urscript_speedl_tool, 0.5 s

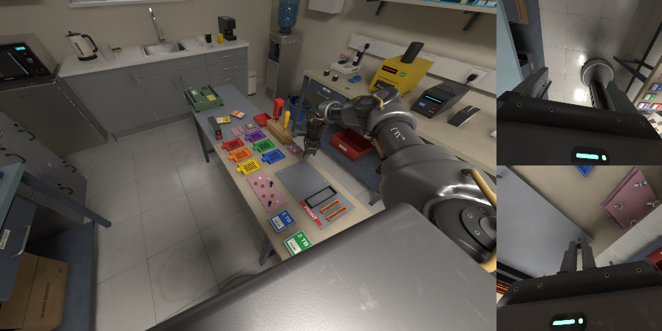R 306 654 605, 0 100 0, 13 0 99, 10. L -549 265 155, 0 100 0, 92 0 39, 110. Base. Camera 702, 0 77 64, 100 0 0

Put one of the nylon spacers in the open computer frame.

speedl(in_tool([-0.005, -0.004, -0.001, 0.00, 0.00, 0.00]), a=5) # right
rq_move(237) # right
speedl(in_tool([0.000, 0.000, 0.000, 0.00, 0.00, 0.00]), a=5) # left
rq_move(0) # left
set_base([0.000, 0.000, 0.000])
